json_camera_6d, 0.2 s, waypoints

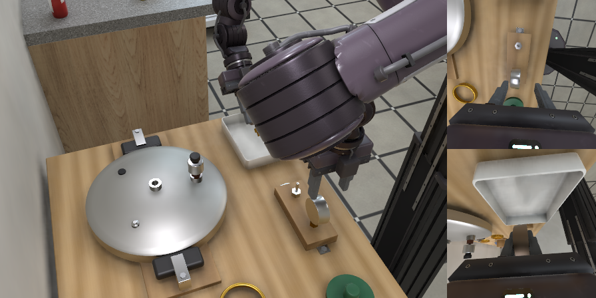R 75 -76 1059, 28 96 -7, 93 -25 26, 23. L 202 74 848, 0 71 70, 94 -23 24, 56. Base. Camera 779, 0 -71 -70
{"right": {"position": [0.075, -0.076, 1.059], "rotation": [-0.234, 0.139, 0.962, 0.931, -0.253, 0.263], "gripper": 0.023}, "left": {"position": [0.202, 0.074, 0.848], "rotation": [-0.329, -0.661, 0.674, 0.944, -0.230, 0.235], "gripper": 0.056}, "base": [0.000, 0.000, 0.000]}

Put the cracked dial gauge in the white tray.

{"right": {"position": [0.073, -0.057, 1.079], "rotation": [-0.235, 0.136, 0.963, 0.932, -0.251, 0.263], "gripper": 0.000}, "left": {"position": [0.188, 0.103, 0.866], "rotation": [-0.330, -0.662, 0.673, 0.944, -0.232, 0.235], "gripper": 0.056}, "base": [0.000, 0.000, 0.000]}
